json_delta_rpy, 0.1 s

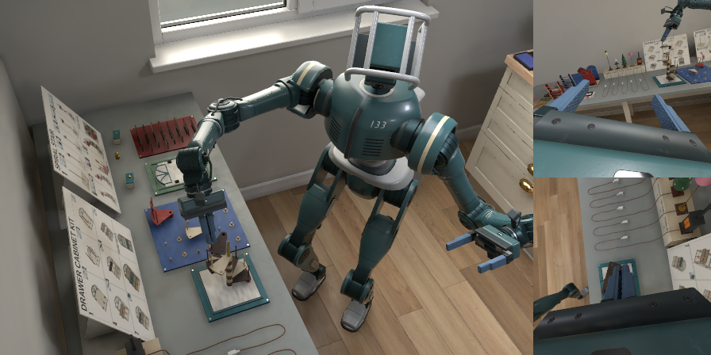R 664 -116 292, 27 46 -84, 86 -50 0, 3. L 319 435 287, 86 -51 -7, -49 -77 -41, 110. Base. Camera 1294 454 1411, -58 -38 -73, -58 82 4

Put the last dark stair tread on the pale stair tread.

{"right": {"position": {"x": -1.7, "y": 3.3, "z": -1.3}, "grip": 0.04}}
